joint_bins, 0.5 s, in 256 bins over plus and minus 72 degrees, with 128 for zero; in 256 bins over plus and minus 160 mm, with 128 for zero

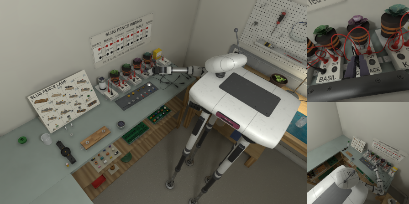R joints 75 88 -95 118 -142 53 64, 836 -119 931, 82 -2 -56, -3 -100 -1, 10. Torso joints 615. Base. Camera -95 968 2166, 39 -53 -76, -74 -67 9

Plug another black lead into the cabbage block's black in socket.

128 126 127 128 124 128 129 0 128 128 128 128
